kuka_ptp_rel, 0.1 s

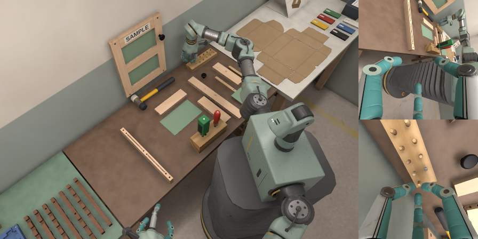R joints 104 105 -97 72 -133 109 45, 213 -773 65, 5 -8 -99, 39 92 -6, 17, tips 0 -17 147, 14 8 147, -14 8 147. L joints 80 43 -62 80 -80 106 -99, 503 133 222, -26 -81 -53, -16 -50 85, 79, tips 0 47 147, 41 -24 147, -40 -24 146. Torso joints 274. Base. Camera 434 373 1233, -7 -53 -84, -99 17 -3

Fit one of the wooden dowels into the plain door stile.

R: PTP_REL {A1 0.08, A2 0.12, A3 -0.23, A4 0.62, A5 0.07, A6 -0.11, A7 0.56}
R: GRIP(17.5)
L: GRIP(78.1)
